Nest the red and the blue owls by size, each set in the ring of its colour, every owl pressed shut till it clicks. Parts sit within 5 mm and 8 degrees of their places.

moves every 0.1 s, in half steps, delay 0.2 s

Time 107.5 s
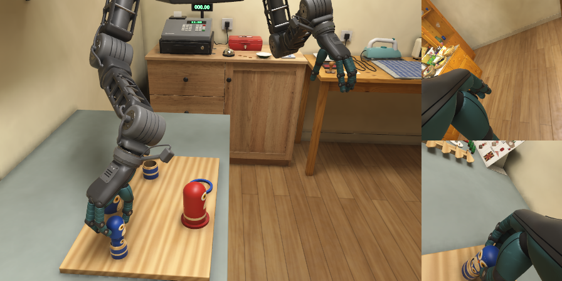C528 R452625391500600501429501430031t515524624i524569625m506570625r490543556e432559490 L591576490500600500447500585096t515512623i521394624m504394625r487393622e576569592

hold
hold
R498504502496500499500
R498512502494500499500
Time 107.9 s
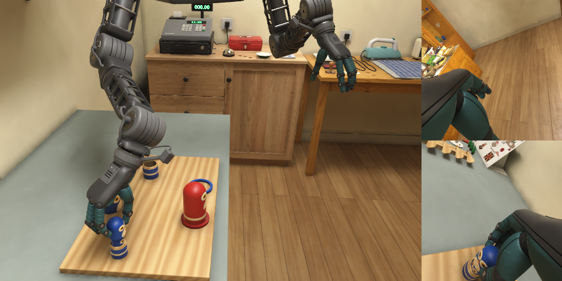C528 R452625391500600500429500430031t515524624i524569625m506570625r490543556e433559491 L591576490500600500447500585096t515512623i521394624m504394625r487393622e576569592

R498526502
R500534500
R500534500
R500528500
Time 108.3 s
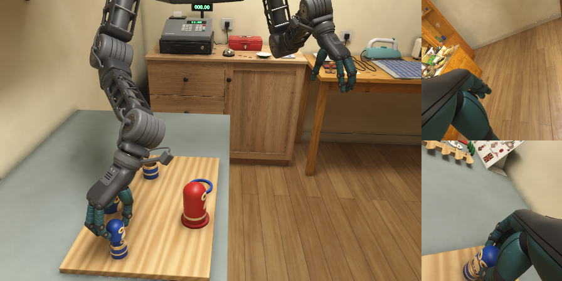C528 R451628391501600498429499430031t515524624i524569625m506570625r490543556e432559491 L590577490500600500447500585096t515512623i521394624m504394625r487393622e576569592

R500516500
hold
hold
hold
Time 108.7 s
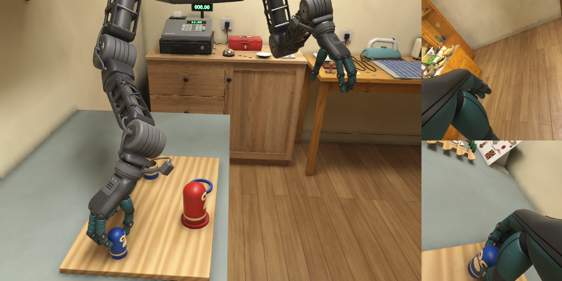C528 R451633390501600498429499430031t515524624i524569625m506569625r490543556e435559491 L591576490500600500447500585096t515512623i521394624m504394625r487393622e576569592

hold
R500500500504500501500t501507499i500496499m500496499
R500498498t501500500i500499500m500499500
R500496498504500501500t500498500i500502500m500502500
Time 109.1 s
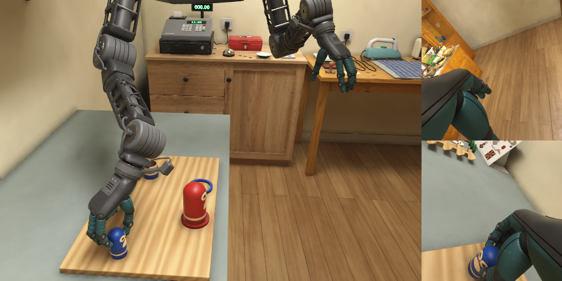C528 R451633390501600498429499430031t515523624i524569625m506570625r490543556e435559491 L591576490500600500447500585096t515512623i521394624m504394625r487393622e576569592

R502492500t500497500i500505500m500505500
R503476503t500492500i500511500m500510500r500499502e485498501
R507462506r500498506
R515456516t500495500r500497507
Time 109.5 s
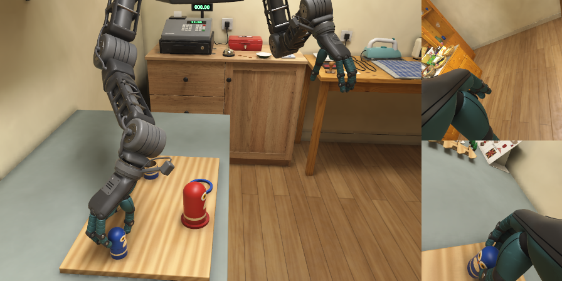C528 R451632390500600500429500430038t515520624i524572625m506573625r490543556e435559490 L591576490500600500447500585096t515512623i521394624m504394625r487393622e576569592

R525462524i500501500m500501500r500498506
R528478529r500500504
R523494524r500500503
R512512517
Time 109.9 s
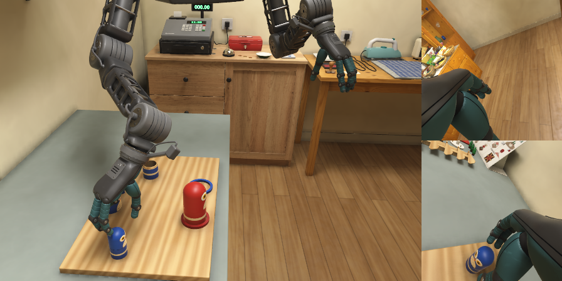C528 R455624394500600500429500430051t515514624i524580626m506580625r490540563e432559492 L591576490500600500447500585096t515512623i521394624m504394625r487393622e576569592

R508522512r500500501
R503528513
R503528515
R503534521
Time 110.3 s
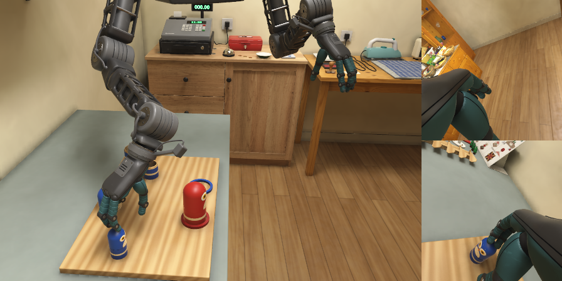C528 R458625397500600499429500430051t515513624i524580625m506580625r490540566e432561494 L591576490500600500447500585096t515512623i521394624m504394625r487393622e576569592

R502538525
R503538523
R501534521i499499501
R501522513m500500501
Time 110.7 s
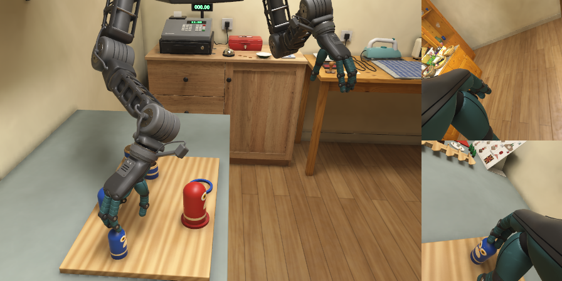C528 R458626397499600497429497430052t515513624i524580625m506580625r490540566e432562496 L590576490500600500447500585096t515512623i521394624m504394625r487393622e576569592

R499508504
R497494497
R494484490
R485484478
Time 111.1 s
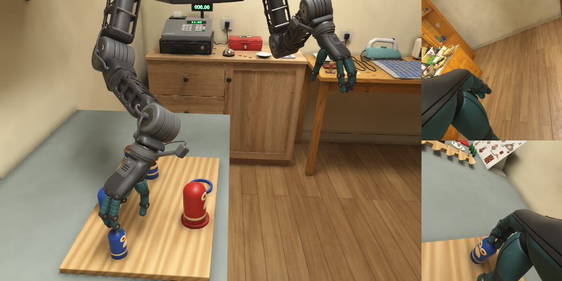C528 R458626397499600498429498430052t515513624i524581626m506580625r490540566e432562496 L591577490500600500447500585096t515512623i521394624m504394625r487393622e576570592

R474492469
R470516471
R474536478
R487542487
